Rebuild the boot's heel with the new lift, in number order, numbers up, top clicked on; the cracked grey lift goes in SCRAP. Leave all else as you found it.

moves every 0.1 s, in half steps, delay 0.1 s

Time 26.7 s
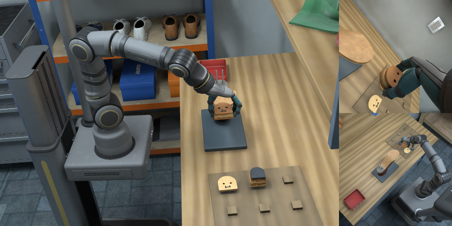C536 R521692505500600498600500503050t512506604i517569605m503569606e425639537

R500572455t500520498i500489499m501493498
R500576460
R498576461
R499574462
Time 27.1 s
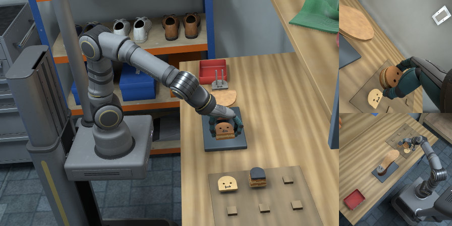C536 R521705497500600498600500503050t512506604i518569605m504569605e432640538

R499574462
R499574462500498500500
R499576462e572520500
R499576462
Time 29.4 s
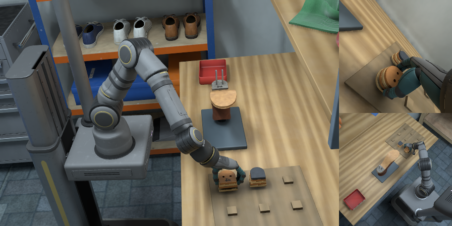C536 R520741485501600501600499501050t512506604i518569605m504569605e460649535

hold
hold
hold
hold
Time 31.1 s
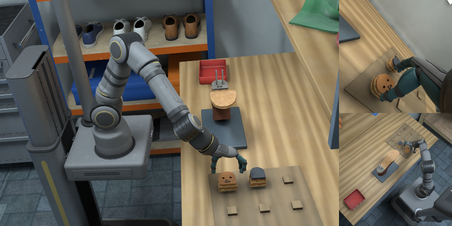C536 R521728487501600501600499501071t513497604i518581605m503581605e451645538

R505386558
R503386559501502502500
R503388559
R504390561
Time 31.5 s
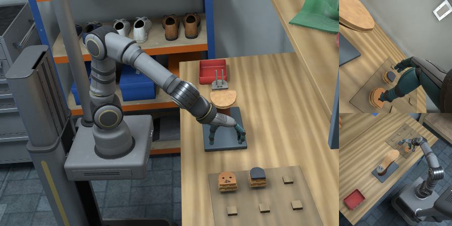C536 R521707497501600501600499501071t513497604i518581605m503581605e434640539

R504398570
R505426589
R505458607
R508484622500502500500
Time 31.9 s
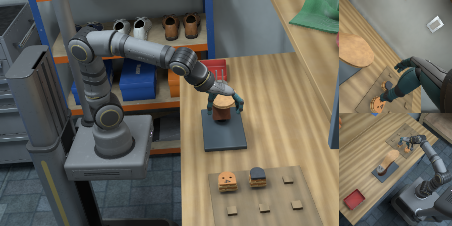C536 R522689510501600501600499500071t513497604i518581605m503581605e423639537

R508494626
R507498629
R506498627
R508498626501500502500
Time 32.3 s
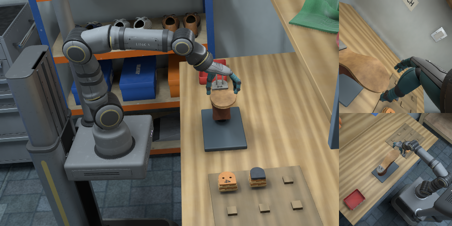C536 R523686532501600500600499499071t513497604i518581605m503581605e419640537

R508498626501502502500
R508498626
R508498626
R507498620
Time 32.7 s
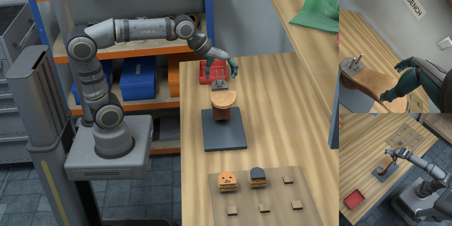C536 R524686556500600500600500498071t513497604i518581605m503581605e421639540

R506500609
R504510574
R503520541
R502518513
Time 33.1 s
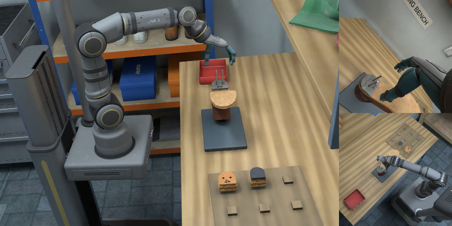C536 R525686575500600500600500498071t513497604i518581605m503581605e426639544

R502510504500500500500
hold
hold
hold
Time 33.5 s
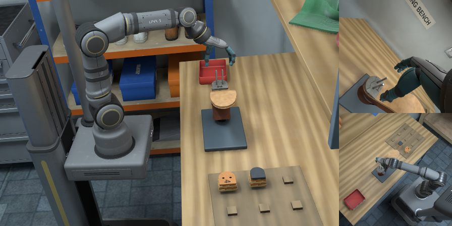C536 R525689578500600500600500498071t513497604i518581605m503581605e427639544

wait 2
R501514497t500501500
R501530497
R501558497
R501576497
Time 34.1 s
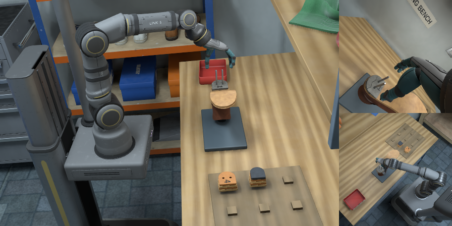C536 R525692577500600500600500498070t513498604i518581605m503581605e427639544

R501586497
R501584497
R502566499
R500546500
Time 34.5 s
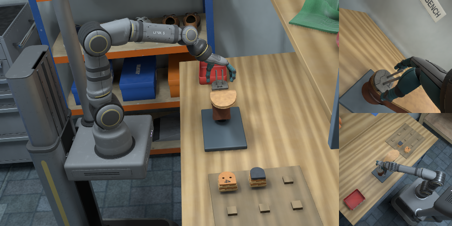C536 R525707577500600500600500498070t513498604i518581605m503581605e429639545

R499522498
R499510498
R501502497
hold
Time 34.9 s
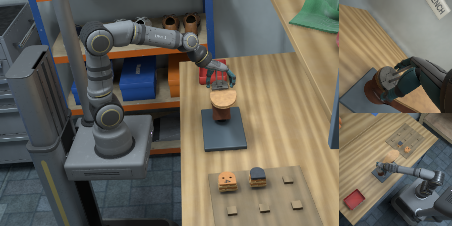C536 R525711577500600500600500498070t513498604i518581605m503581605e431639546

hold
Rt500505500i500495500m500495500
hold
Rt500505500i500495500m500495500
Rt500505500i500495500m500495500
Rt500505500i500495500m500495500
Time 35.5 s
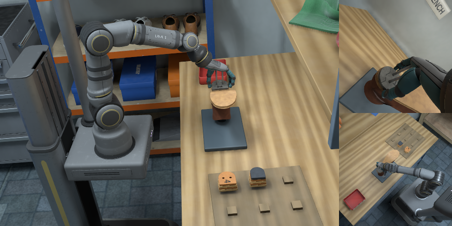C536 R525711577500600500600500498060t513503604i518575605m503576605e431639546

Rt500505500i500495500m500495500
Rt500503500i500498500m500499500
Rt500510500i500494500m500497500
Rt501518499i499489500m500495500
Rt501520498i499487499m500494499
R501492497t501520498i499486499m500492499
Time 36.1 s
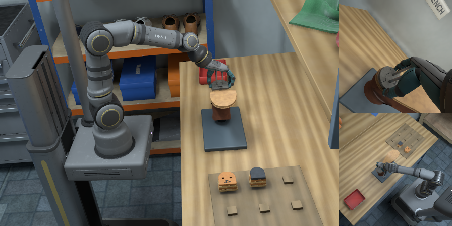C536 R525711577500600500600500498053t513507605i518572605m503573605e431639546

R501478497i500486499
R502458499
R502438499
R502424499
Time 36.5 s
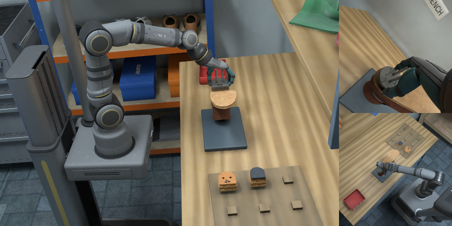C536 R525708577500600500600500498052t513507605i518572605m503572605e430639545

R501420497
R501428497
R502442499
R502462499
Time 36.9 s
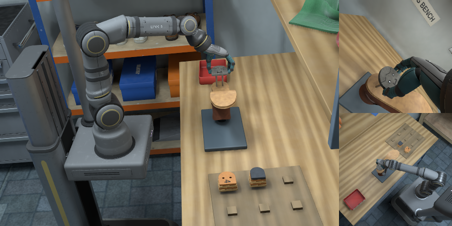C536 R525695577500600500600500498052t513507605i518572605m503572605e427639544

hold
R501494497
hold
hold
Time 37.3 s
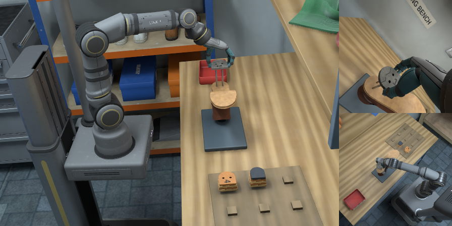C536 R525690577500600500600500498052t513507605i518572605m503572605e427639544

R501500515500498500500
R500502536500492500500
R500512567500486500500
R498524589500482500500
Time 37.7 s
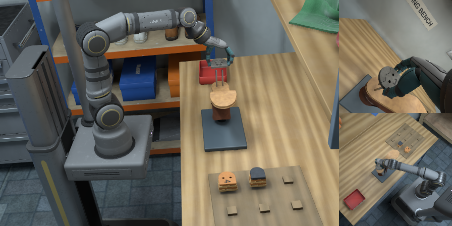C536 R525690581500600500600500501052t513507605i518572605m503572605e428639545

R498538602500476500500
R499550604502470499500
R499560604502468499500
R499564608502470499500
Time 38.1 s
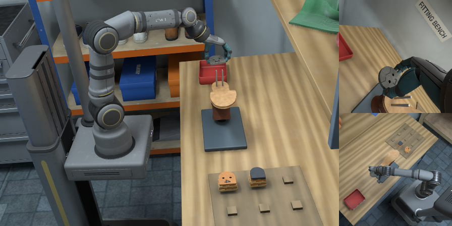C536 R525697599500600500599500516052t513507605i518572605m503572605e434640549

R498566611500472500500
R498568611500472500500e550522553
R497568609503472501500
R497566609502470499500
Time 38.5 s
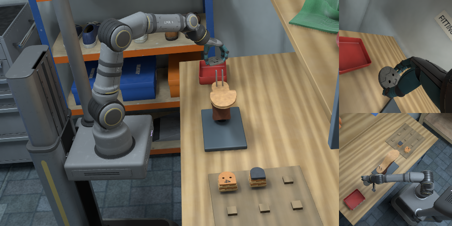C536 R525710619500600499594500534052t513507605i518572605m503572605e443643556

R499566608502472499500
R500566610502472499500
R500568610502472499500
R499568608502472499500
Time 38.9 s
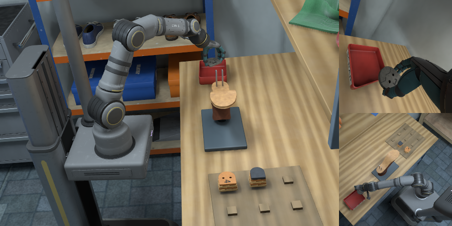C536 R524722640500600500587500550052t513507605i518572605m503572605e452649567

R499574595502474499500
R501580576502478499500
R500584549
R502582526500494500500
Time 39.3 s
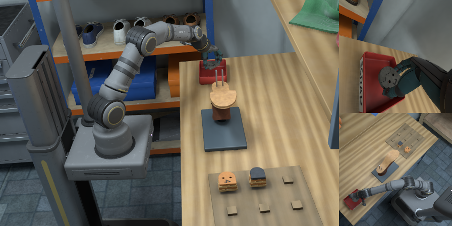C536 R524736657500600500578500563052t513507605i518572605m503572605e460661578

R502564508
R501542502
R501518497502500499500
hold
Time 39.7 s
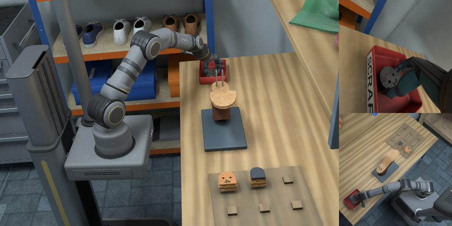C536 R524747659500600499577500564052t513507605i518572605m503572605e463667582

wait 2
Rt501515498i499490499m500495499
R501500497t500505500i500497500m500498500
Rt500499500i500501500m500501500
Rt500499500i500502500m500502500
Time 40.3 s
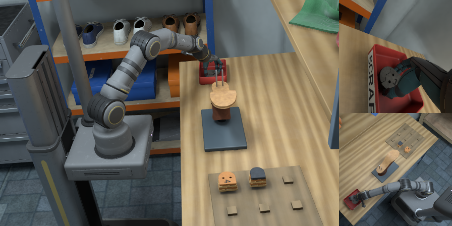C536 R524747659500600500577500564054t513506605i518572605m503572605e463667582

R500500500t500499500i500502500m500502500
R500498500t500498500i500502500m500503500
R500484500t500495500i500505500m500506500
R500464496t500493500i500507500m500509500
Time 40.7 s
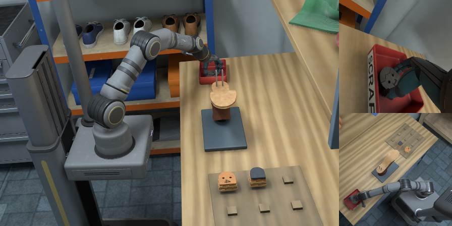C536 R524747659500600500577500564058t513504605i518575605m503575605e463667583

R501434488m500506500
R500414473t500497500
R501410444500506500500
R499418415500510500500
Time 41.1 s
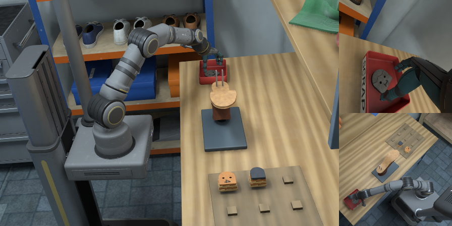C536 R524736656500600500577500564071t513497605i518581605m503582605e462663579

R498426395500514500500
R497430389501512502500
R498432386499512503500
R498434386499512503500
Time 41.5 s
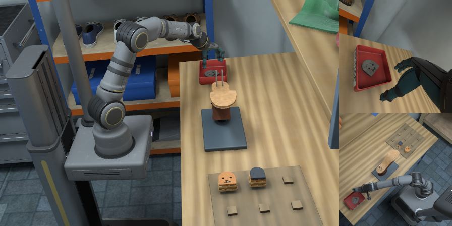C536 R523722638500600501582499558071t513497605i518581605m503582605e455651567

R498434386498514501500
R497434387500514500500
R498432386498512501500
R498432386498512501500
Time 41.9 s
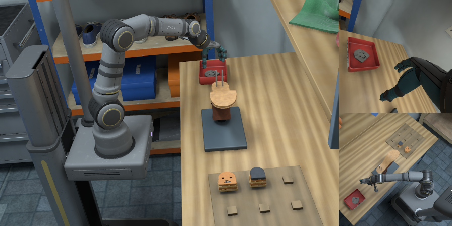C536 R523711618500600501586499551071t513497605i518581605m503582605e445643555

R498432386498512501500
R498434386500512500500
R498434386500512500500
R501434387500512500500
